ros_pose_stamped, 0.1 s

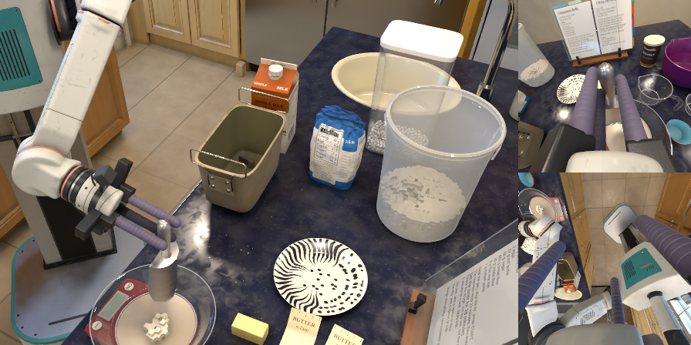R 432 -63 580, 0 0 -100, 0 -100 0, 116. L 720 288 280, 63 73 -28, 77 -64 5, 31. Camera 1307 256 963, -69 22 -69, 30 95 0
right_pose: {position: {x: 0.4317, y: -0.0626, z: 0.5797}, orientation: {x: -1.000, y: 0.000, z: 0.001, w: 0.000}}
right_gripper: {position: 0.1160}
left_pose: {position: {x: 0.7199, y: 0.2884, z: 0.2796}, orientation: {x: -0.720, y: -0.352, z: -0.550, w: 0.236}}
left_gripper: {position: 0.0312}

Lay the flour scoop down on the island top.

right_pose: {position: {x: 0.4315, y: -0.0623, z: 0.5800}, orientation: {x: -1.000, y: 0.000, z: 0.000, w: 0.000}}
left_pose: {position: {x: 0.7199, y: 0.3105, z: 0.2834}, orientation: {x: -0.760, y: -0.378, z: -0.484, w: 0.214}}
left_gripper: {position: 0.0009}
